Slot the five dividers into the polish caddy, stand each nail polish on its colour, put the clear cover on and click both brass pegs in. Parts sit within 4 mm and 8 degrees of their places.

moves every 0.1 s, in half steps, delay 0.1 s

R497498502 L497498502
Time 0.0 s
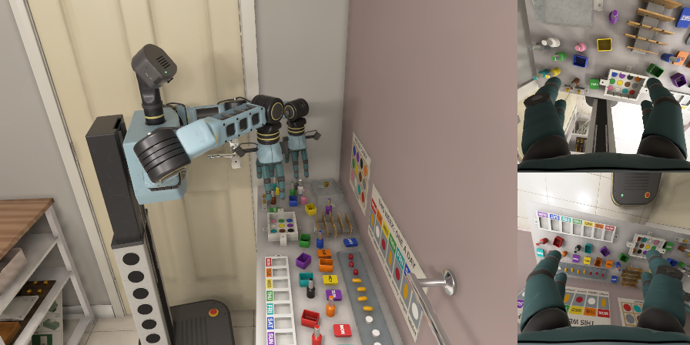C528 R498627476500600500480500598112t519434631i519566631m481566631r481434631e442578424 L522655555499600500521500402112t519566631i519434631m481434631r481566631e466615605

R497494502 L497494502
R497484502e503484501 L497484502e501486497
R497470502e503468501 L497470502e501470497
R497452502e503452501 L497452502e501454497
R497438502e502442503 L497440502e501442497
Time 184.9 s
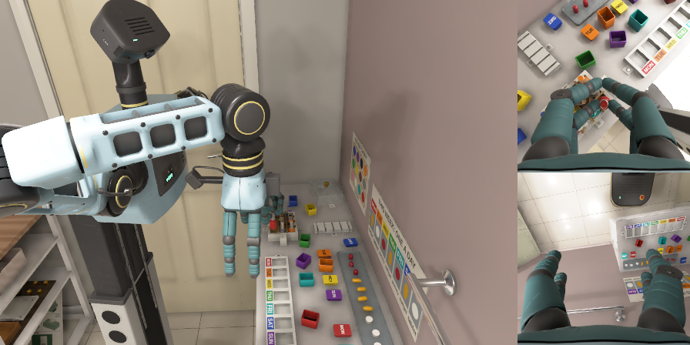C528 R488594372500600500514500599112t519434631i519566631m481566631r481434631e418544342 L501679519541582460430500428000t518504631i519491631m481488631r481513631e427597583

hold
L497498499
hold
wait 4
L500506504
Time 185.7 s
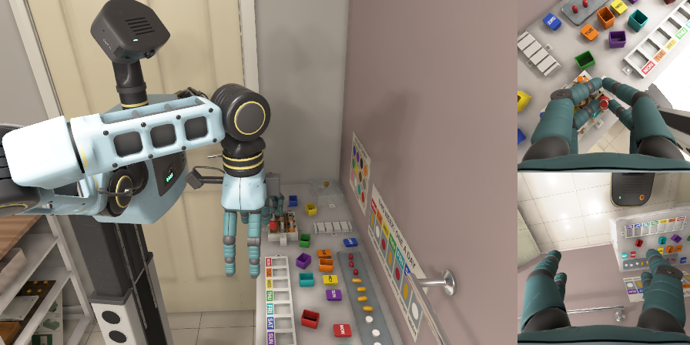C528 R488594372500600500514500599112t519434631i519566631m481566631r481434631e418544342 L501680519541582460430500428000t518504631i519491631m481488631r481513631e427597583

L503516508e503508498
L503532508e508520495
L500546504e510528494
L498546501
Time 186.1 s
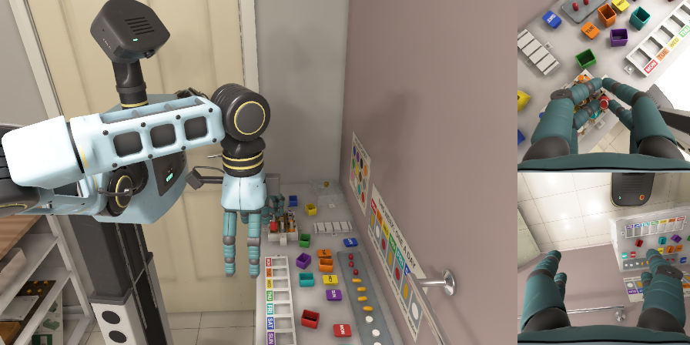C528 R488594372500600500514500599112t519434631i519566631m481566631r481434631e418544342 L502682519541582460430500429000t518504631i519491631m481488631r481513631e428598583

L497538499
L497522499
hold
hold
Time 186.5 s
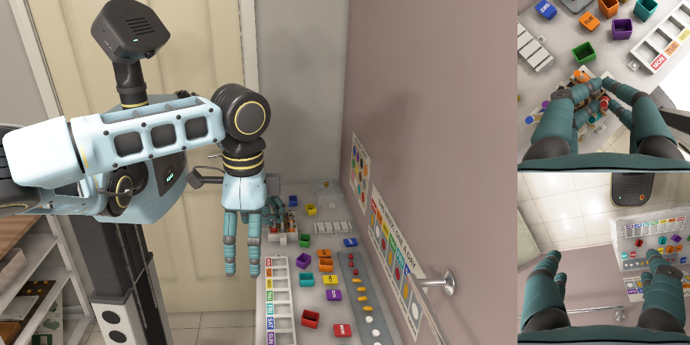C528 R488594372500600500514500599112t519434631i519566631m481566631r481434631e418544342 L502689520541582459430500429000t518504631i519491631m481488631r481513631e429602582

hold
hold
Lt500501499i500501498m500505498r500495498
Lt500509500i500494500m500498499r500502499
Lt500517501i500486501m500490500r500509500
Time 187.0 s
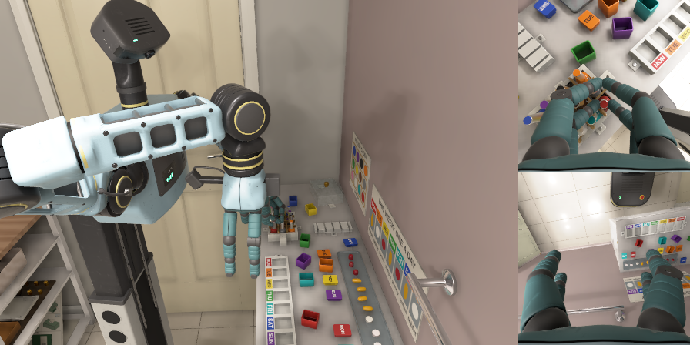C528 R488594372500600500514500599112t519434631i519566631m481566631r481434631e418544342 L502689519541582459430500429000t518505630i519491631m481488631r481513631e430602582

Lt500519501i500484501m500488500r500511500
hold
Lt500506500
hold
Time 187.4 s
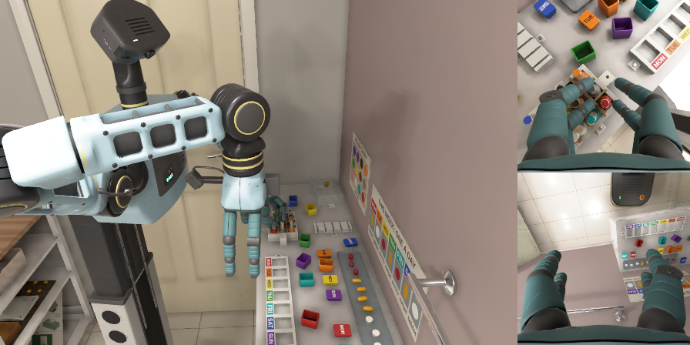C528 R488594372500600500514500599112t519434631i519566631m481566631r481434631e418544342 L502689519541582459430500429030t518524631i519477631m481478631r481522631e430602582

Lt500499500i500499500
L498490501i500501500
L497472499i500501500
L497456499e478486502
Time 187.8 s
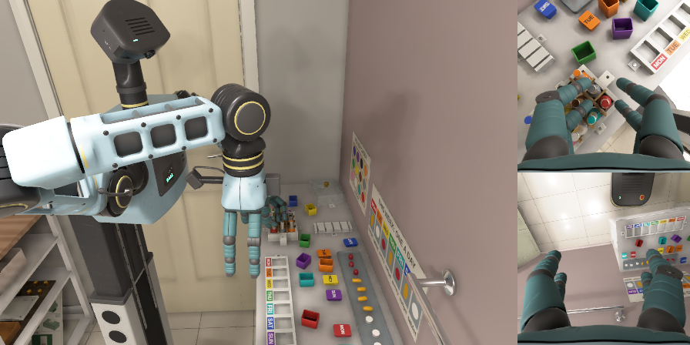C528 R488594372500600500514500599112t519434631i519566631m481566631r481434631e418544342 L502688520541582459430500429033t518524631i519475631m481476631r481525631e430602582

L497448499e466494498
L497456499e464504495
L497472499
hold
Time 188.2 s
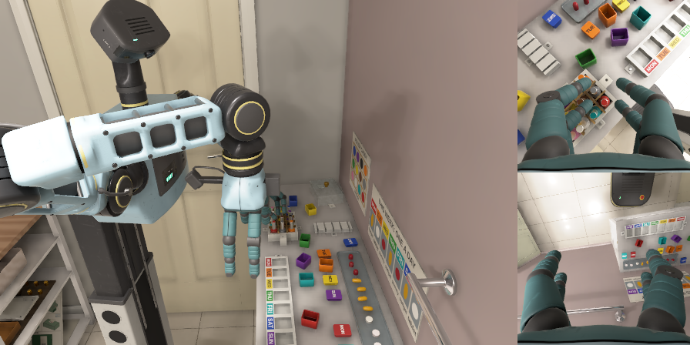C528 R488594372500600500514500599112t519434631i519566631m481566631r481434631e418544342 L502681520541582460430500428032t518524631i519476631m481476631r481525631e425601582

hold
hold
hold
hold
Le486516492
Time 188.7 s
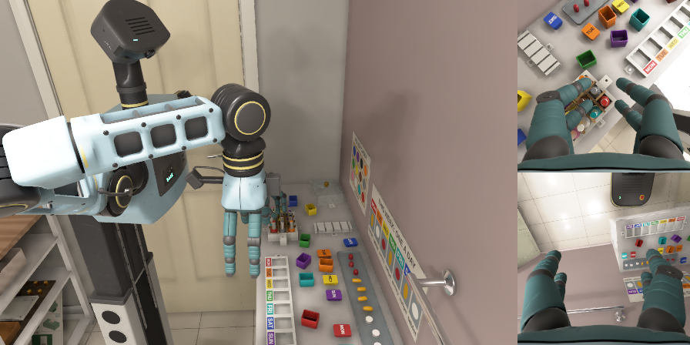C528 R488594372500600500514500599112t519434631i519566631m481566631r481434631e418544342 L502680520541582460430500428032t518524631i519476631m481476631r481525631e424601582

L500498500e459548476
Le437576457
Le427596437
Le428602420
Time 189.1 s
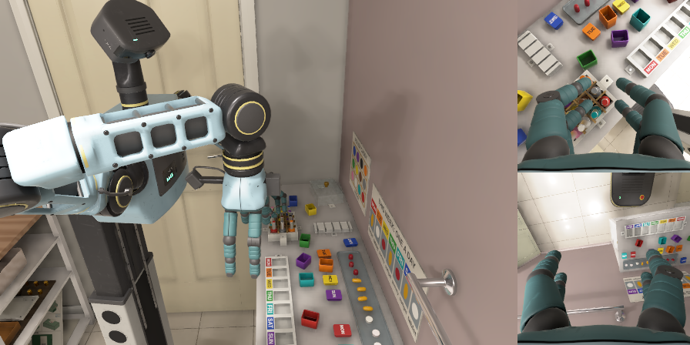C528 R488594372500600500514500599112t519434631i519566631m481566631r481434631e418544342 L502680520541582460430500428032t518524631i519476631m481476631r481525631e419607578

L499498498499502498500e435604404
Le444602391
L501498497e456598381
L502498499e471590372
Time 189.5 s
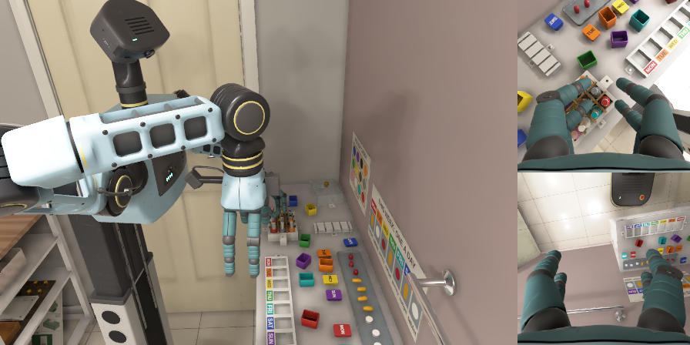C528 R488594372500600500514500599112t519434631i519566631m481566631r481434631e418544342 L502680520541582459430500429032t518524631i519476631m481476631r481525631e407624564

Le483582364
L500498500e496572358
L500498500e508564355
L500498500502498499500e522554354
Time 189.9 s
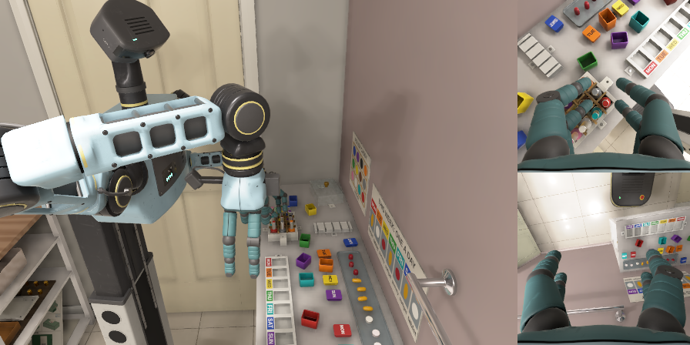C528 R488594372500600500514500599112t519434631i519566631m481566631r481434631e418544342 L502680520541582459430499429032t518524631i519476631m481475631r481525631e404638542

Le526538380
hold
hold
L498500504
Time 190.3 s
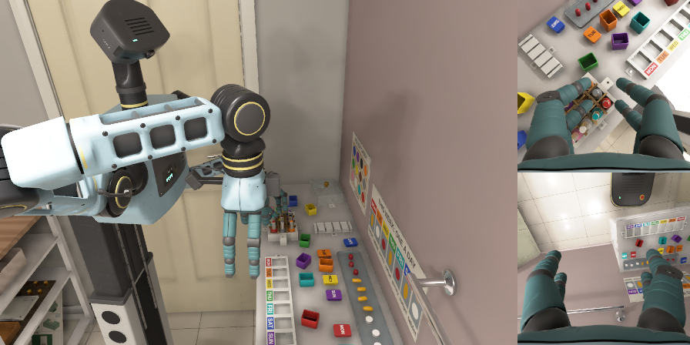C528 R488594372500600500514500599112t519434631i519566631m481566631r481434631e418544342 L502680519541581459430500428032t518524631i519476631m481475631r481525631e407646522

L498500504500500500500
hold
hold
B500503500
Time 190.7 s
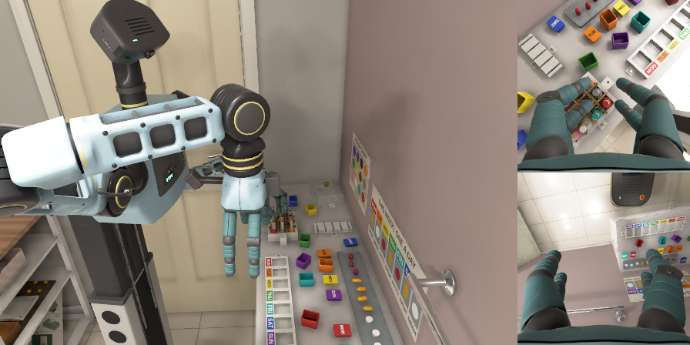C528 R488594372500600500514500599112t519434631i519566631m481566631r481434631e418544342 L502680519541582460430500428032t518524631i519476631m481475631r481525631e407646521

B500515500
B499529500
B499539499
B499539500
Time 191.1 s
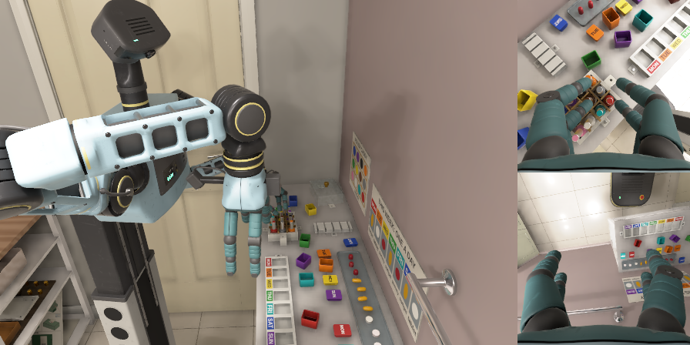C528 R489595376500600501514499599112t519434631i519566631m481566631r481434631e419544348 L503680523541582460430500428032t518524631i519476631m481475631r481525631e408646527

B499529500
B499513500
hold
hold
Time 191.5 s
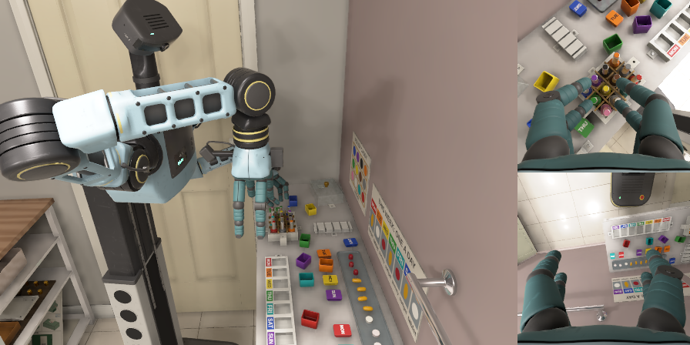C528 R491593394500600499514501599112t519434631i519566631m481566631r481434631e420544360 L504681540541581459430499428032t518524631i519476631m481475631r481525631e409646539

hold
hold
hold
hold
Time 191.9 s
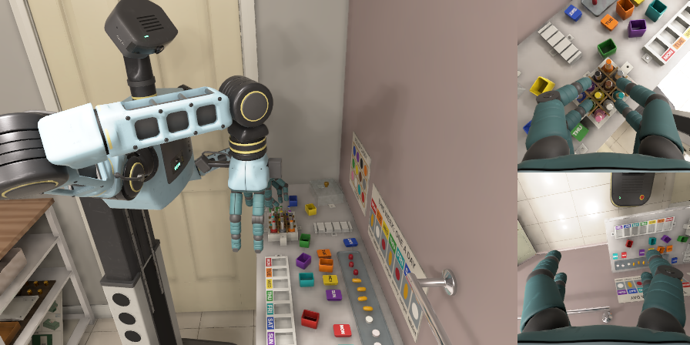C528 R490595389500600501514499599112t519434631i519566631m481566631r481434631e420544360 L504680536541582460430500428032t518524631i519476631m481475631r481525631e409646539

hold
hold
hold
hold
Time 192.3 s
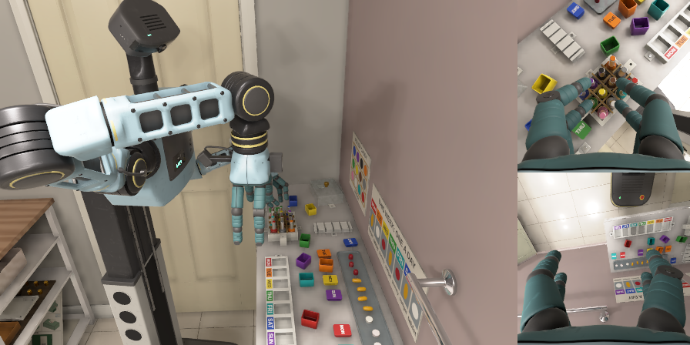C528 R490594390500600500514500599112t519434631i519566631m481566631r481434631e420544360 L504680537541582460430500428032t518524631i519476631m481475631r481525631e409646539

hold
hold
L512500516501502502500
L529500527504504502500
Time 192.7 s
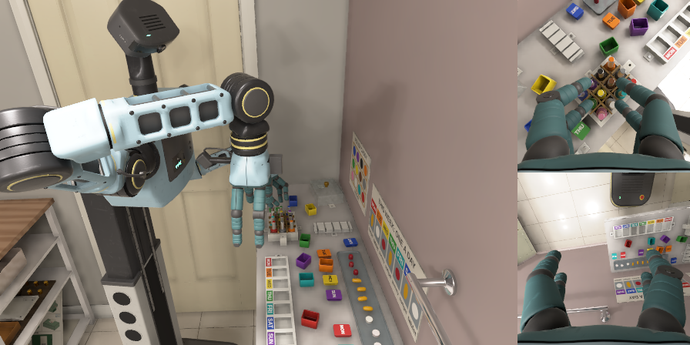C528 R490594390500600500514500599112t519434631i519566631m481566631r481434631e420544360 L504680537541582460430500428032t518524631i519476631m481475631r481525631e409646539

L554502549508506505500
L576504568511510507500
L592504582513512509500
L598502587514514510500
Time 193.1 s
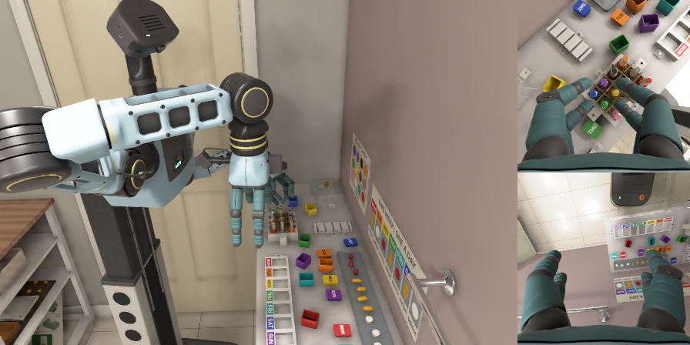C528 R490594390500600500514500599112t519434631i519566631m481566631r481434631e420544360 L511681543538584461428500431032t518524631i519476631m481475631r481525631e419648545

L599502589516514511500
L598502587516514511500
L598502587518514510500
L599502586518514510500
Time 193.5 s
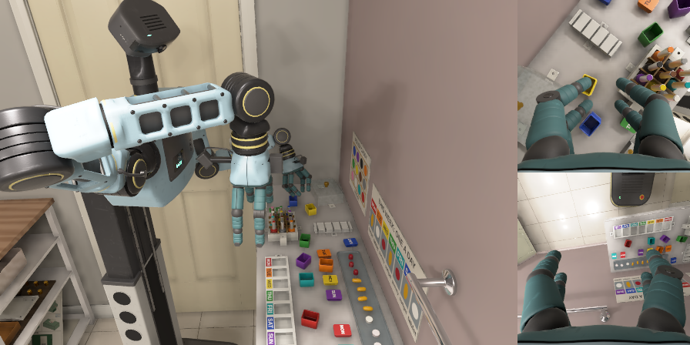C528 R490594390500600500514500599112t519434631i519566631m481566631r481434631e420545360 L530682559527590465421500439032t518524631i519476631m481475631r481525631e445645561

L598502587518514510500
L598502587518514510500
L596504589518514510500
L592506586515512509500
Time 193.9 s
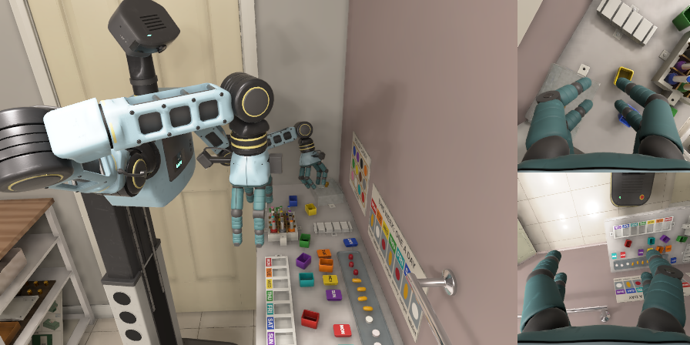C528 R490594390500600500514500599112t519434631i519566631m481566631r481434631e420545360 L545683572519594470416500445032t518524631i519476631m481475631r481525631e461638566

L571514568513508506500
L548520546509506504500
L522518524
hold
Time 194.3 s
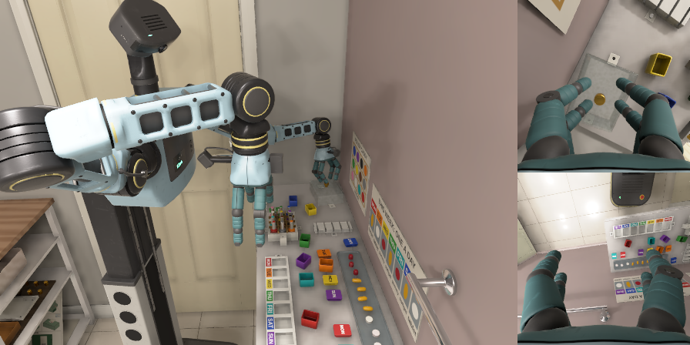C528 R490594390500600500514500599112t519434631i519566631m481566631r481434631e420545360 L558685584513596475413499450032t518524631i519476631m481475631r481525631e481622567

hold
hold
hold
hold
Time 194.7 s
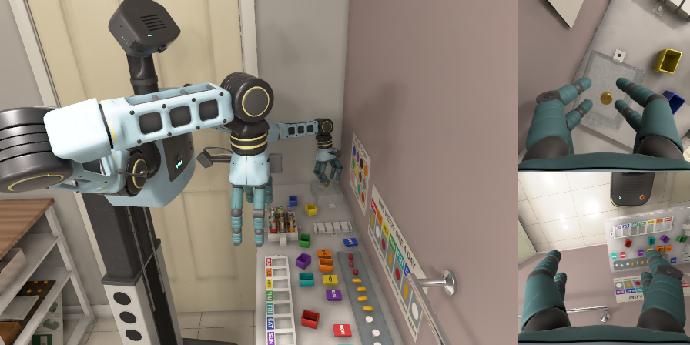C528 R490594390500600500514500599112t519434631i519566631m481566631r481434631e420545359 L559687585513596477413500451032t518524631i519476631m481475631r481525631e483619567

hold
L497486495
L496476493500502500500
L496486493
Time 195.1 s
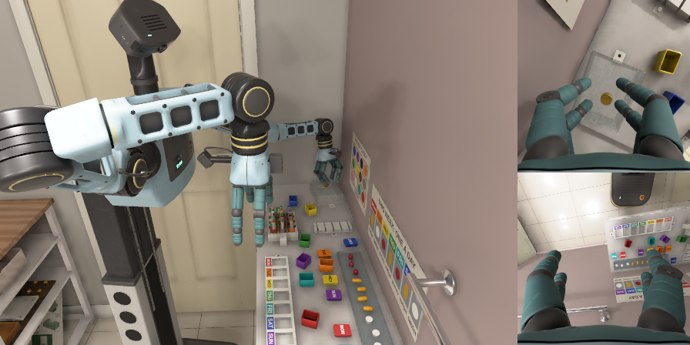C528 R490594390500600500514500599112t519434631i519566631m481566631r481434631e420545360 L559686585513597477413500451032t518524631i519476631m481475631r481525631e483620567

L497508492
L497516492500502500500
hold
hold
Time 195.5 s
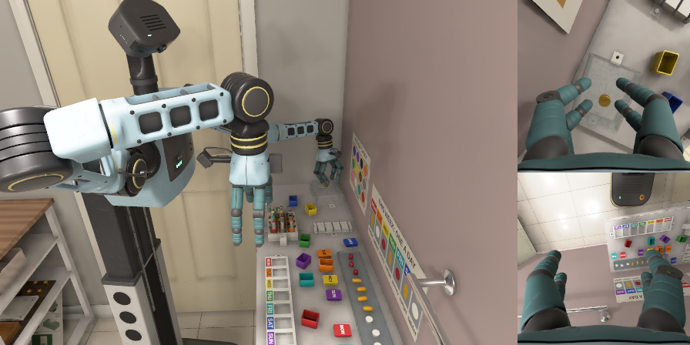C528 R490594390500600500514500599112t519434631i519566631m481566631r481434631e420545360 L559687583512597477412500452032t518524631i519476631m481475631r481525631e483620566

hold
hold
L497508499t500495500i500505500m500505500r500495500
L497518499
L499524498t500495500i500505500m500505500r500495500
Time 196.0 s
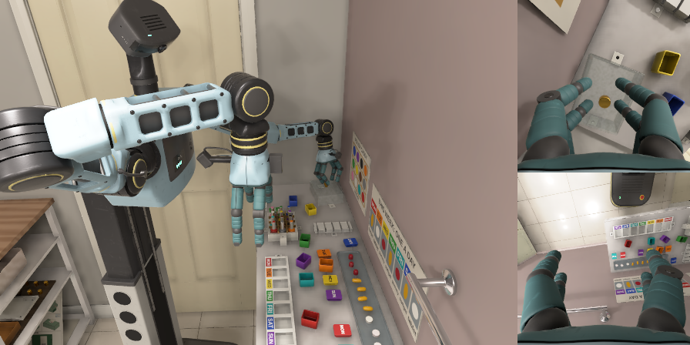C528 R490594390500600500514500599112t519434631i519566631m481566631r481434631e420545360 L559688583512597477412500452026t518521631i519479631m481478631r481522631e483620566

L497524499t500495500i500505500m500505500r500495500
L497516499t500495500i500505500m500505500r500495500
L497508499t500495500i500505500m500505500r500495500
Lt500495500i500505500m500505500r500501500
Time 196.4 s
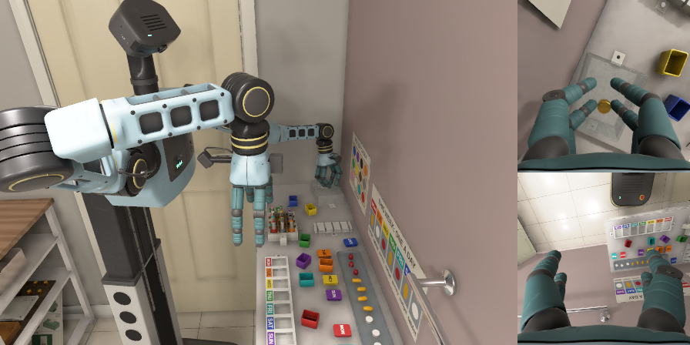C528 R490594390500600500514500599112t519434631i519566631m481566631r481434631e420545360 L559691583512597477412500452016t518516631i519483631m481483631r481517631e485619565

Lt500495500i500505500m500501500
Lt500495500i500505500m500500499
Lt500495500i500505500m500499500
Lt500495500i500505500
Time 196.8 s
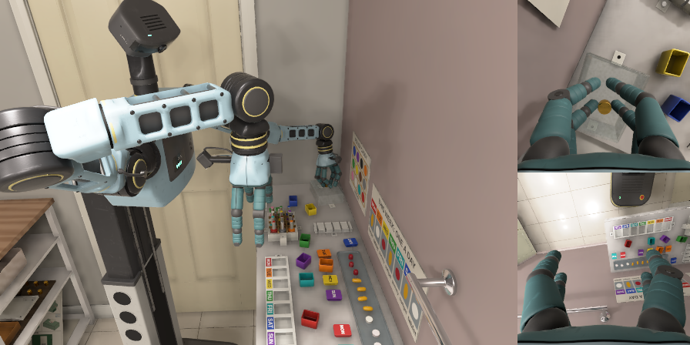C528 R490594390500600500514500599112t519434631i519566631m481566631r481434631e420545360 L559692583512597477412500452003t518509631i519490631m481484631r481519631e485619565

Lt500495500i500505500
Li500505500
Lt500496498i500506498m500507498r500493498
Lt500498499i500504499m500506500r500495500
Lm500501500r500498500
Lt500495498i500507497m500505498r500496498
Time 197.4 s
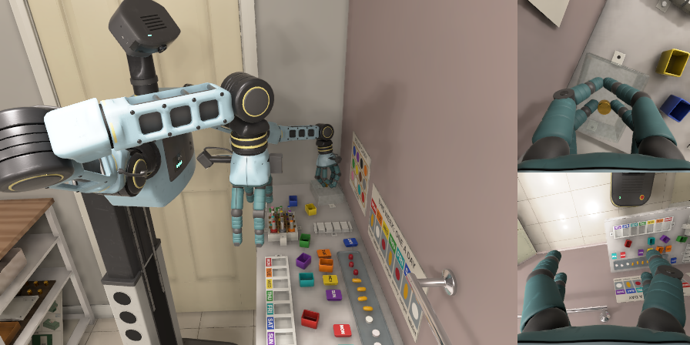C528 R490594390500600500514500599112t519434631i519566631m481566631r481434631e420545360 L559691583512597477412500452000t518506632i519493632m481485632r481518631e485619565

Lr500495498
L497488499
L496468498r500496499
L494438499
L492404495t500496498i500506497
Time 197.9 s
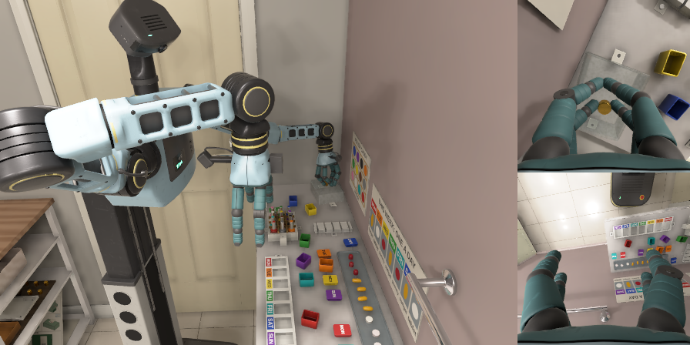C528 R490594390500600500514500599112t519434631i519566631m481566631r481434631e420545360 L559688583512597477412500452000t518505631i519493632m481485631r481518631e483621566

L477396479500502500500
L454410449500504500500
L428438423500506500500t500497498i500505497
L412464404498506501500
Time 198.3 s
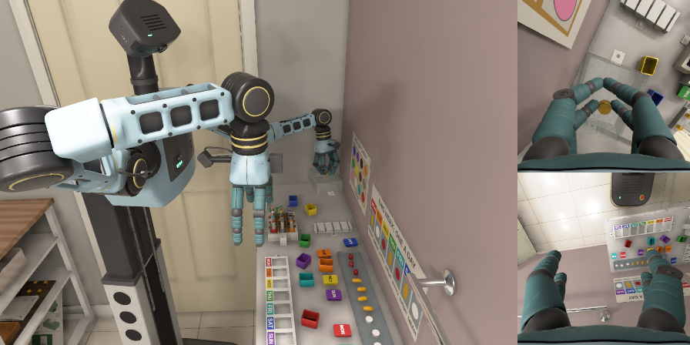C528 R490594390500600500514500599112t519434631i519566631m481566631r481434631e420545360 L555674579513597478412501453000t518505631i519493631m481486631r481518631e477625568

L403478398498506501500i500505498
L402486396498508501500t500497499i500505498e415554489
L402488396498508501500e417534510
L402488396498508504500e418512531
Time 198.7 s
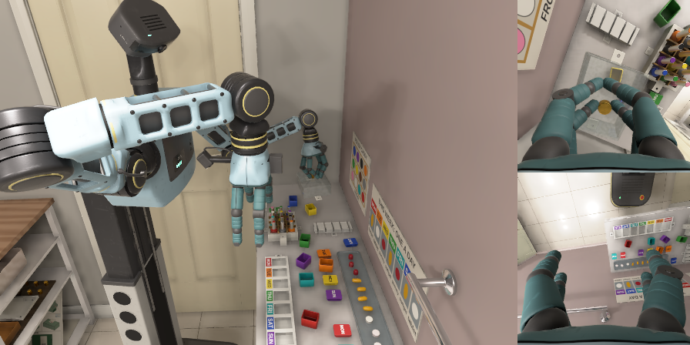C528 R490594390500600500514500599112t519434631i519566631m481566631r481434631e420545360 L539669561513597478410502456000t518505631i519493631m481486631r481518631e459638567

L402488396498508504500e424494548
L402488396498508504500e433480554
L402492396497508502500t500498499e441480544
L401494395497508502500i500504498e447492524
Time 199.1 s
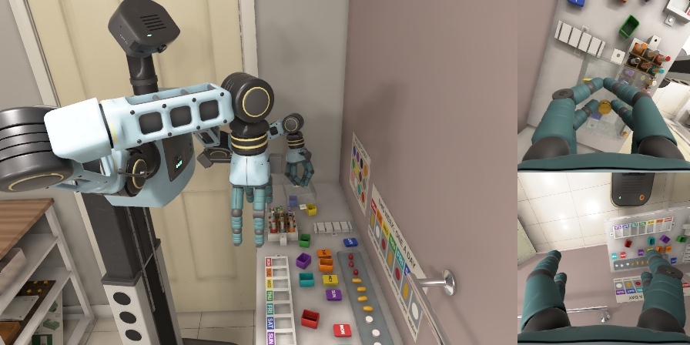C528 R490594390500600500514500599112t519434631i519566631m481566631r481434631e420545360 L525667546512597478409502459000t518505631i519493631m481486631r481518631e449637573

L409514404497508502500
L424546420497506502500
L446568444497504502500
L469574470
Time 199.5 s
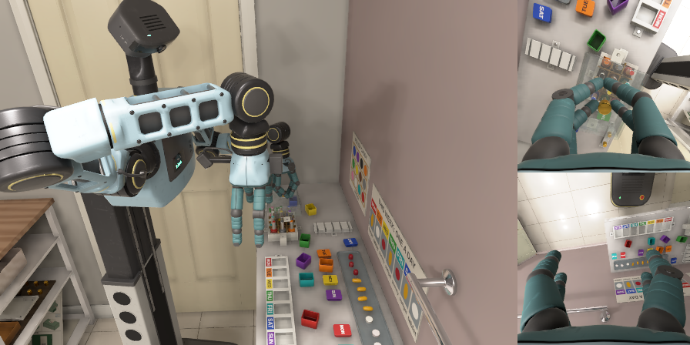C528 R490594390500600500514500599112t519434631i519566631m481566631r481434631e420544360 L511671531510597477407501463000t518506631i519493631m481486631r481518631e440637576

L485556488
L493532497
L497512499
hold
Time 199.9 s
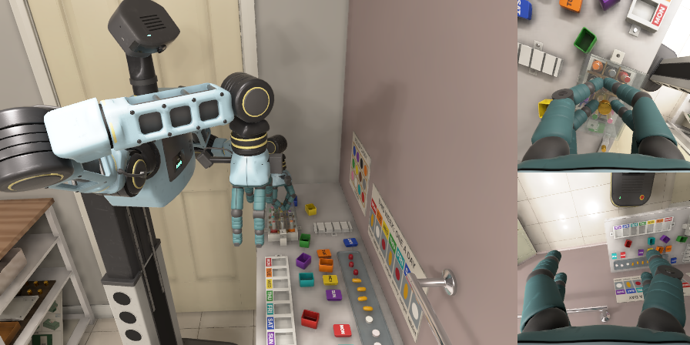C528 R490594390500600500514500599112t519434631i519566631m481566631r481434631e420545360 L508680528509597476407500463000t518506631i519493631m481486631r481518631e435638574

hold
hold
hold
hold
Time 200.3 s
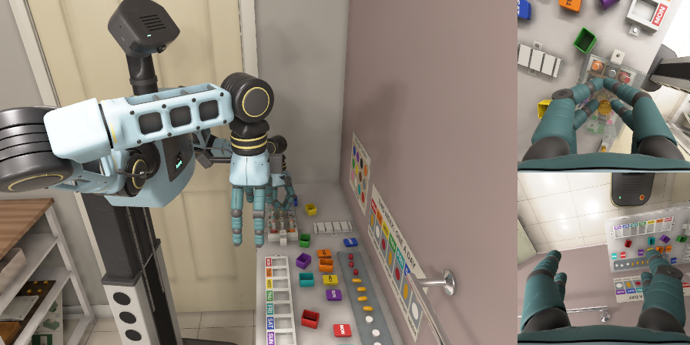C528 R490594390500600500514500599112t519434631i519566631m481566631r481434631e420545360 L508680528509597476407500464000t518506631i519493631m481486631r481518631e435638574

hold
hold
L503500498500502500500
L507500496500504500500
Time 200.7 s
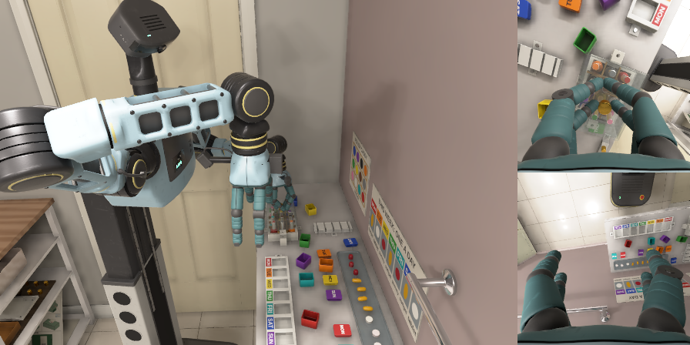C528 R490594390500600500514500599112t519434631i519566631m481566631r481434631e420545360 L508680528509597476407500464000t518506631i519493631m481486631r481518631e435638574

hold
hold
Lt500499498
L497498499i500503498
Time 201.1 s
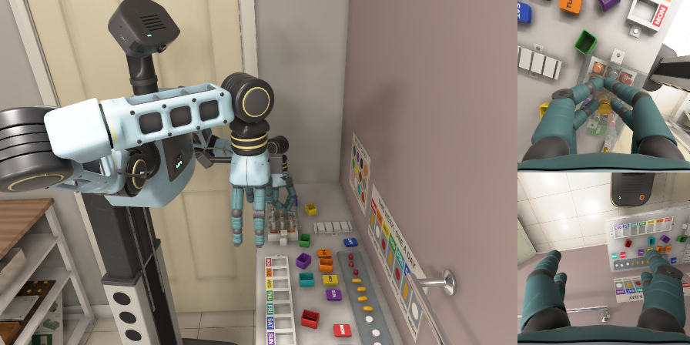C528 R490594390500600500514500599112t519434631i519566631m481566631r481434631e420545360 L510680528509597476406500465000t518506631i519493631m481486631r481518631e436639574

Lt500498499
hold
hold
hold
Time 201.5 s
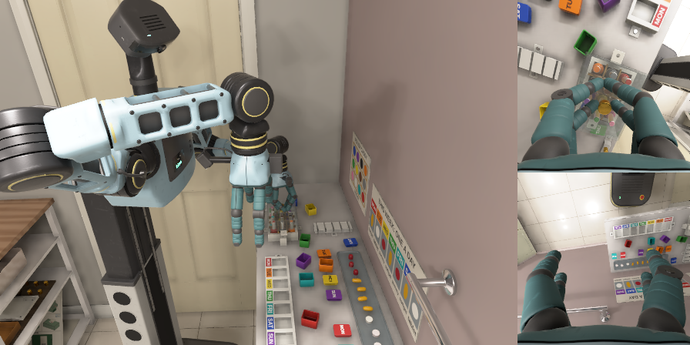C528 R490594390500600500514500599112t519434631i519566631m481566631r481434631e420545360 L509680527509597476406500465000t518506630i519493630m481486631r481518631e436639574

hold
hold
L498506501
L498512501500502500500
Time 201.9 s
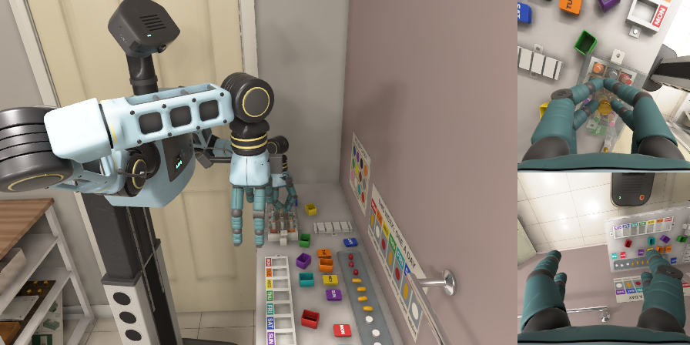C528 R490594390500600500514500599112t519434631i519566631m481566631r481434631e420545360 L509680528509597476406500465000t518506630i519493630m481486631r481518631e436639574

L497518499
L497518499
hold
L498506501
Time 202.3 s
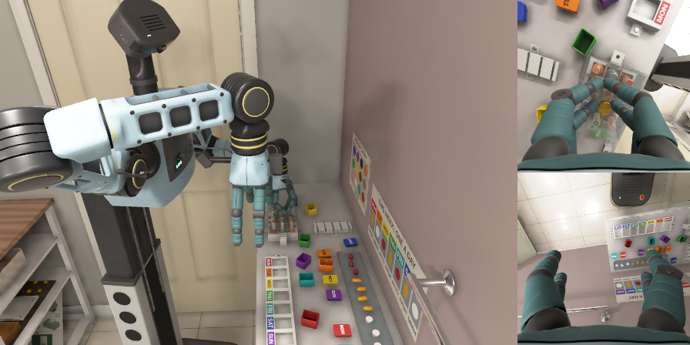C528 R490594390500600500514500599112t519434631i519566631m481566631r481434631e420545360 L509683527509597476406500466000t518506630i519493630m481486631r481518631e436639573

hold
Li500504499
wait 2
Lt500500499i500502499m500503499
Lt500507500i500495500m500500499r500499499
Lt500514501i500487501m500496500r500502500
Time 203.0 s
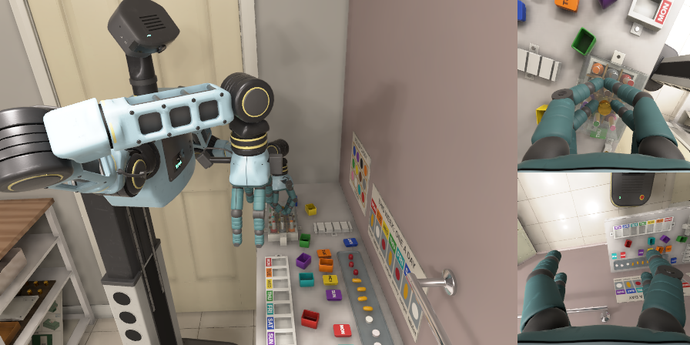C528 R490594390500600500514500599112t519434631i519566631m481566631r481434631e420545360 L509683527509597476406500466000t518508630i519492630m481485631r481518631e436639573

Lt500515501i500485501m500495500
L498500501m500495501r500502501
Lt500504500i500495500
Lm500499500r500501500
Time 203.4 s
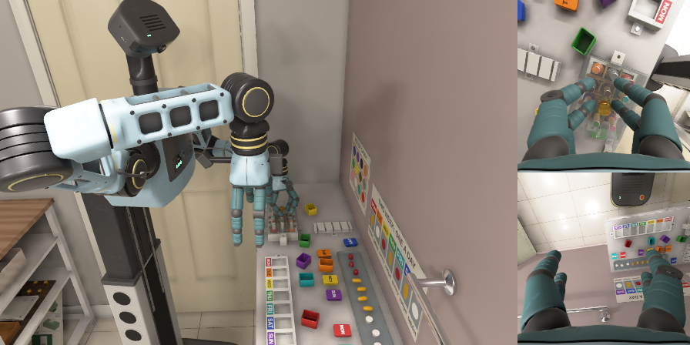C528 R490594390500600500514500599112t519434631i519566631m481566631r481434631e420545360 L509684527509597476406500466027t518522631i519479631m481481631r481520631e436639573

Lt500499500
L498488501i500501500
L498470501t500499500
L491462520503502501500
L481468552506504501500t500499500i500501500
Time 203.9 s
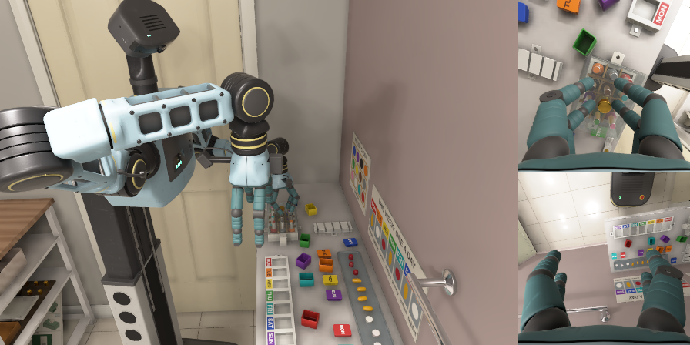C528 R490594390500600500514500599112t519434631i519566631m481566631r481434631e420545360 L509680528509597476406500466026t518521631i519479631m481480631r481520631e436638574

L471488585508506502500
L464508608511508503500
L461524619514508503500
L461532622515508505500
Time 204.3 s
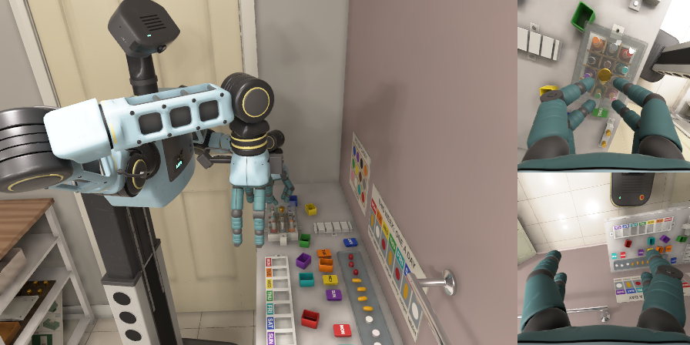C528 R490594390500600500514500599112t519434631i519566631m481566631r481434631e420545360 L505679541507598480405501469024t518520631i519480631m481480631r481520631e431634579

L461536622515510505500
L462538621517510504500
L461538622518510505500
L461538622517510504500
